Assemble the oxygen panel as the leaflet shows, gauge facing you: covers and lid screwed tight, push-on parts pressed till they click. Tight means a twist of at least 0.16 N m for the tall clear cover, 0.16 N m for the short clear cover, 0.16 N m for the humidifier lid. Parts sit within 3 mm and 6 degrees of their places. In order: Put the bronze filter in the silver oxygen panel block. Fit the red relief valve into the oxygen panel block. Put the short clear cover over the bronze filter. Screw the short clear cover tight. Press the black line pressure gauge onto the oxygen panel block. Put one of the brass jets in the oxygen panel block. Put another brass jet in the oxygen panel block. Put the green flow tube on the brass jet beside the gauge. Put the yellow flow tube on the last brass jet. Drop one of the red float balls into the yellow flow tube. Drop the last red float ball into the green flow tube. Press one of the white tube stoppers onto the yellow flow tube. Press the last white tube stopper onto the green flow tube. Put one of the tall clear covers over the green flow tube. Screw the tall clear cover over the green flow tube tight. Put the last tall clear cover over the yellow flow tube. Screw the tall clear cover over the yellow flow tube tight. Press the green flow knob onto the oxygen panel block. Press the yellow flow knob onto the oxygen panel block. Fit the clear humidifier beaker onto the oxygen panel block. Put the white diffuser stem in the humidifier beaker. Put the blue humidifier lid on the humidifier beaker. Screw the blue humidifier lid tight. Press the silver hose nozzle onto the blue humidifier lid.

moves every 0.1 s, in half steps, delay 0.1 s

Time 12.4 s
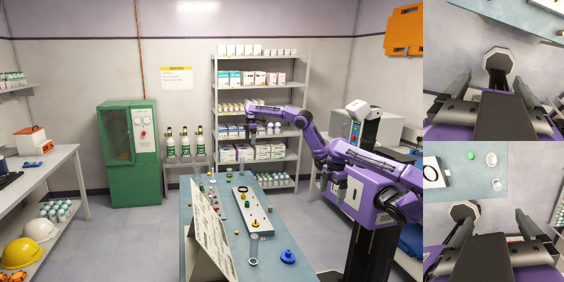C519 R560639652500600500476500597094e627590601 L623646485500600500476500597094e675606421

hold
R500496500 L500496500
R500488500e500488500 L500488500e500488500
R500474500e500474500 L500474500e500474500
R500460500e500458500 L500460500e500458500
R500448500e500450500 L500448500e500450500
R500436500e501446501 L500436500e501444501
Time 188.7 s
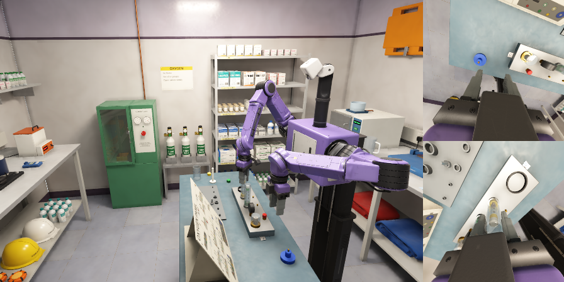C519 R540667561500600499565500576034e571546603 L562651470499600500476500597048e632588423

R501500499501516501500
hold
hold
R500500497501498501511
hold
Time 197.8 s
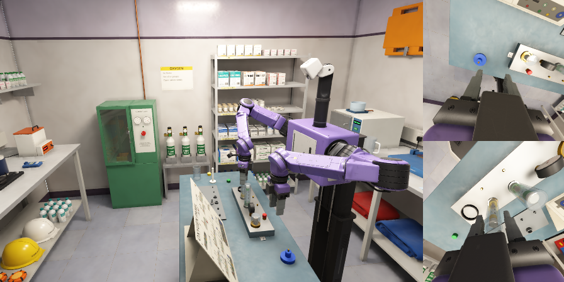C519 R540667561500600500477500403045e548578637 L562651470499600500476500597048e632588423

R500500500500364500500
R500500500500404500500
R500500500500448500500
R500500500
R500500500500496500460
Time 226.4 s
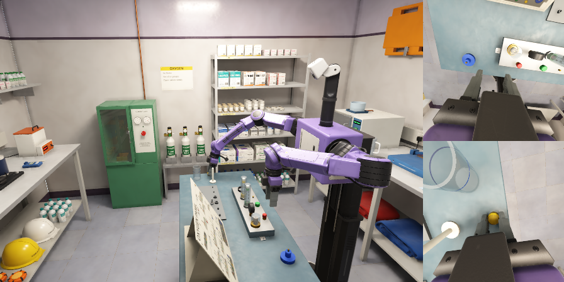C519 R490700653472596497487500599025e575602667 L560651485499600500490500600048e622588428

R550440456
R580442430
R602452402e545442529
R609464389e537452520
R610474380e524458507
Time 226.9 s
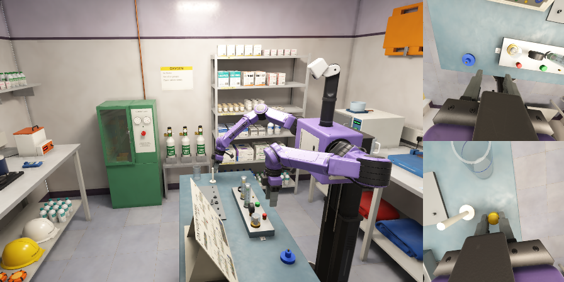C519 R501690643472596497487500599025e581591671 L560651485499600500490500600048e622588428

R608480376e509456492
R605484373e494460480
R604484369e480460466
R601486369e469462452
R598488366e458460435
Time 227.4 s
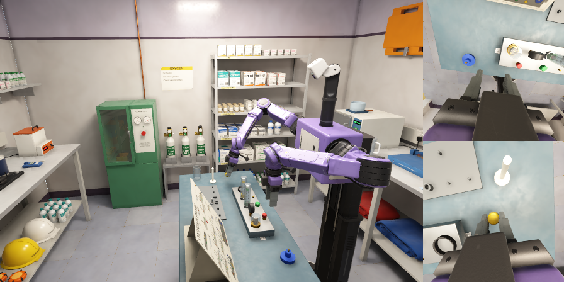C519 R523685618472596497487500599025e583583670 L559651485499600500490500600048e622588428

R594490365e450466421
R590492360e444470406
R586494359e441476389
R580496356e444480375
R573502358e448490368
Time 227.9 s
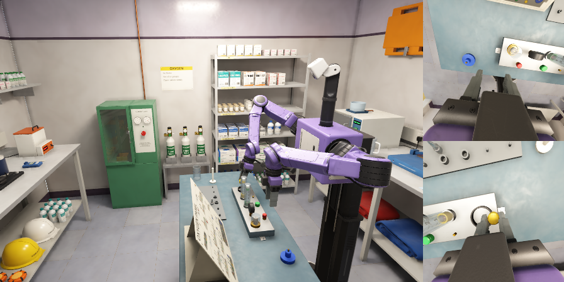C519 R542683589472596497487499599025e573576653 L560651485499600500490500600048e622588428

R563510365e455502367
R543522396
R524530431
R509526466497500500500
hold
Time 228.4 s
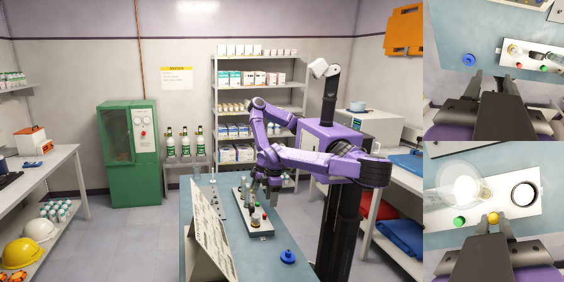C519 R554686564473596498487499599025e564576627 L560651484499600500490500600048e622588428

hold
hold
hold
hold
R500502500
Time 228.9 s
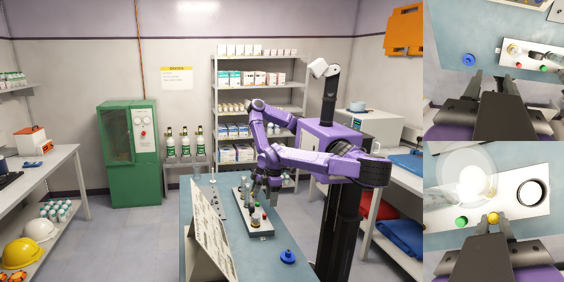C519 R554687563473596496487500599025e563577625 L560651485499600500490500600048e622588428

R500504503
R500508503
R499510501
R500512500
R500514500
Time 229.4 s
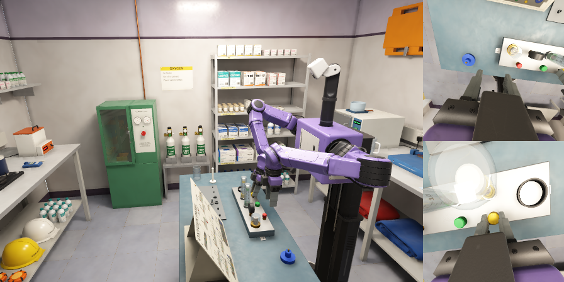C519 R554688563473596496487500599025e563578625 L560651485499600500490500600048e622588428

R500516500
R500516500
R500516500
R500516500
R500520500
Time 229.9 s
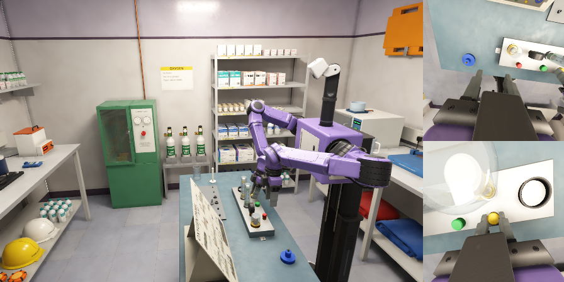C519 R554691563472596496487500599025e562579624 L560651485499600500490500600048e622588428

hold
hold
R500516500
R500508500
R500500500500498497515
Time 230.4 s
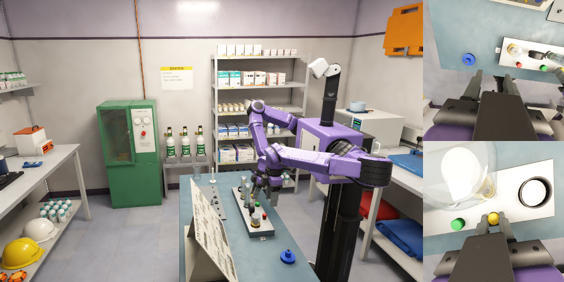C519 R554691563471596496487500599025e562579624 L560651485499600500490500600048e622588428

hold
R500498500
hold
R503492500
R501474501e507486513
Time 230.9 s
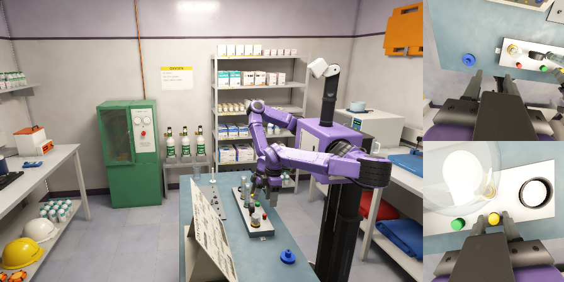C519 R554691563472596496486500599040e562579624 L559651485499600500490500600048e622588428

R500446500e517468523
R500408500e531446537
R500378500e544430544
R499358504500502500500e553424554
R491356508501504499500e558432558
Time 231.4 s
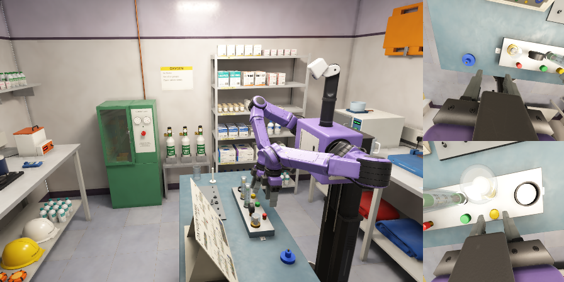C519 R554675563472596496486500599040e569568632 L559651485499600500490500600048e622588428

R472376528501506499500e553454568
R445404549501508499500e545480577
R416440575500510500500e532506586
R396470594500510500530e524526586
R388494605500510500500e515540581
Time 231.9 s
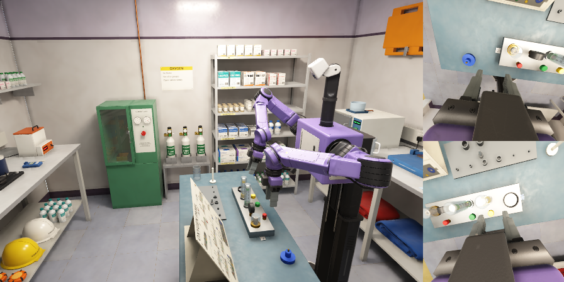C519 R545653571472596497491500600041e578564648 L560651484499600500490500600048e622588428

R385510608501510501500e510546569
R383518607501510501500e505548557
R385522605501508501500e503548545
R383526607501508501500e498548535
R385528605501508501500e494544525
